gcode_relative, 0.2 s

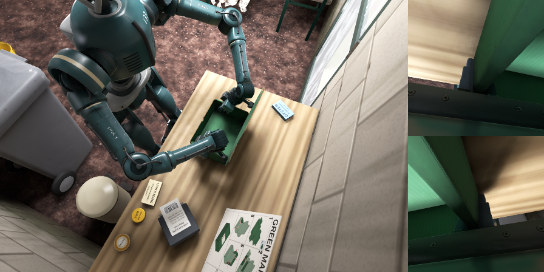R 388 -125 833, -45 1 -89, -2 -100 0, 9. L 398 120 833, -45 1 -89, -2 -100 0, 9. Base. Camera 586 -478 1783, -19 40 -90, 91 42 0

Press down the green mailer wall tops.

T1 G91 G1 X5.9 Y0.2 Z-0.5 A0.0 B0.0 C0.0 S8.0
T2 G91 G1 X6.2 Y0.5 Z-0.5 A0.0 B0.0 C0.0 S7.8
